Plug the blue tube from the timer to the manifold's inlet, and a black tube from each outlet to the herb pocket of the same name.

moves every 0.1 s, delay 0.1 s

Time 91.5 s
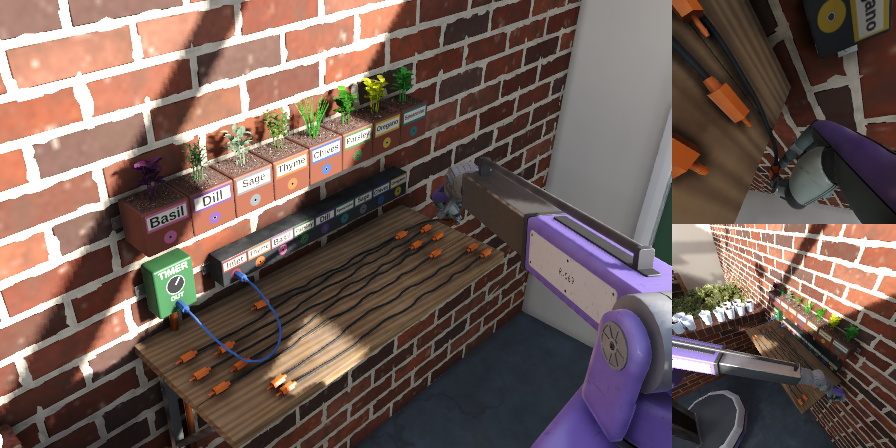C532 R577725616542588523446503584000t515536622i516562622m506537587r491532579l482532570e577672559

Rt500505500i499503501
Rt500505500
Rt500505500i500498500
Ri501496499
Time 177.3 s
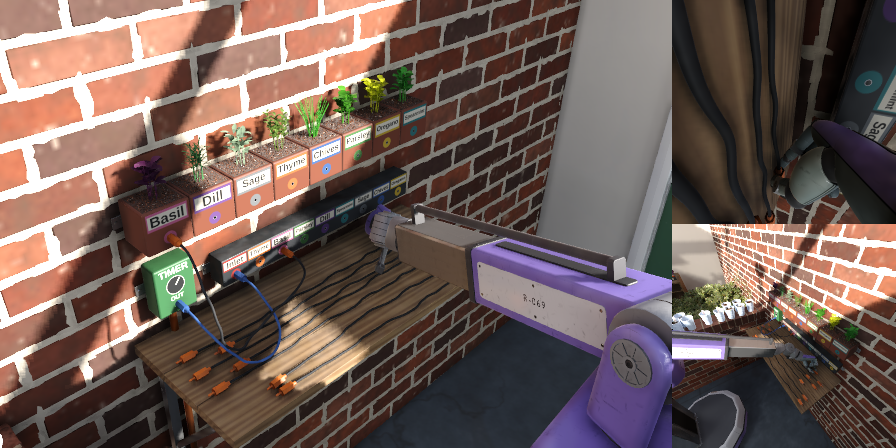C532 R536720586560557556430503571000t514536622i516562622m507533576r492529569l483531561e537679519

Rt501499500r499500500l500500501
Rt500499500i499501500r500500501l500500501
Rt500496500i499503500r501500500
Rt500495500i499504501
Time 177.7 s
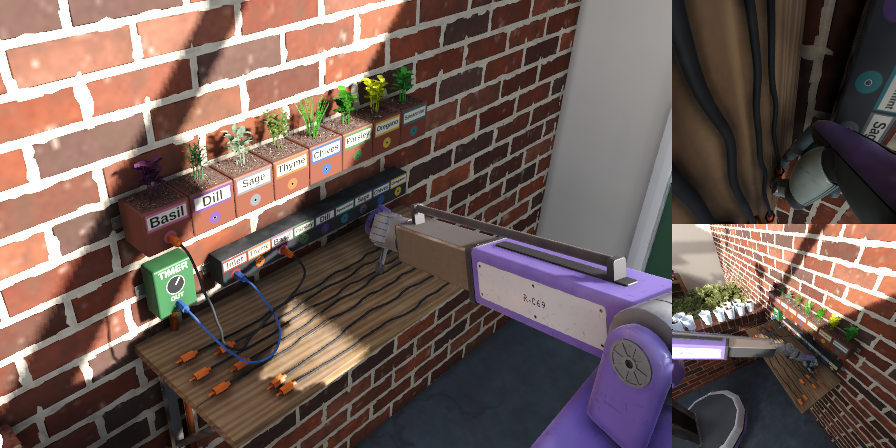C532 R536720586560557556430503571000t515534623i516563622m507533576r491529569l482531561e537679519

Ri500503500m500501503r500500502l500500502
Ri500501500r499501503l500501504
Rt500499499i500499500m500501503r499502505l500502505
R503499501m500501503r499502505l500502505
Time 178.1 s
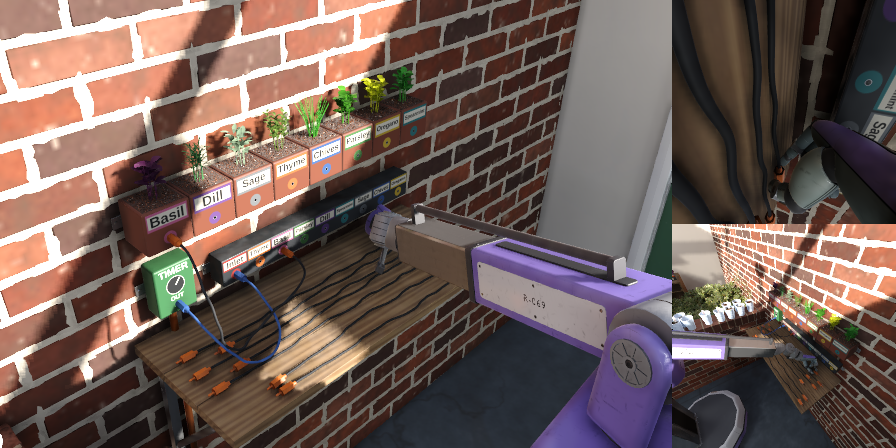C532 R536720586560557556430503571006t515529623i515566623m507534578r492529571l482531562e537679519

R505498503m500501503r500501503l500501502
R505498503m500501503r500500502l500501502
Rm500501506r500500502l500500502
R501499500r500500502l500500504
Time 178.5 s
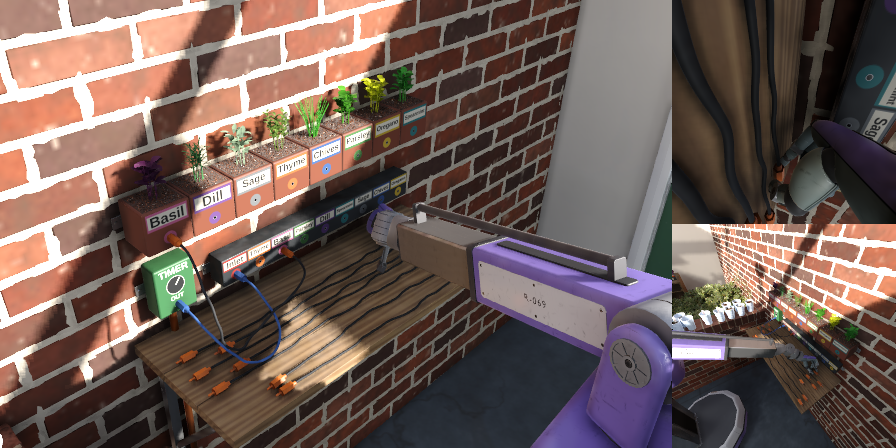C532 R537719587560558556430503572006t515529622i515566623m507535582r491531576l482533566e538678520

hold
Rl500500502
Rl500500501
R501500500l500500501
R501501500
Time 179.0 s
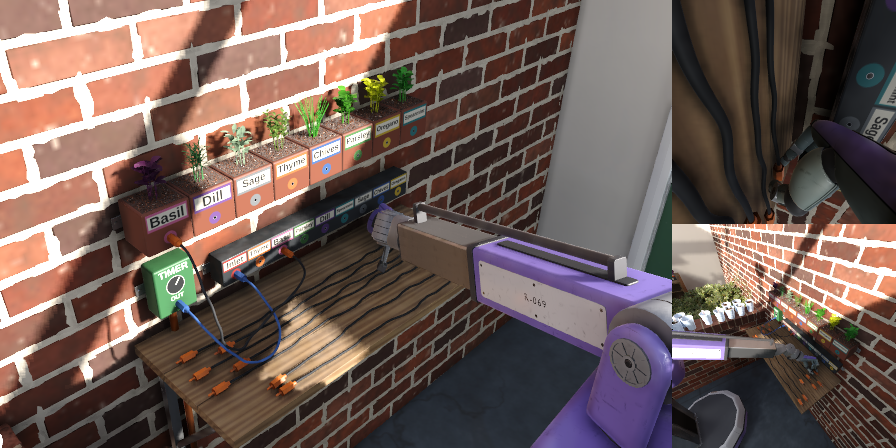C532 R537719587560558556430503571007t514529622i515566623m507536586r491531578l482532569e538678520

hold
R500501499
R500501499
R501499500
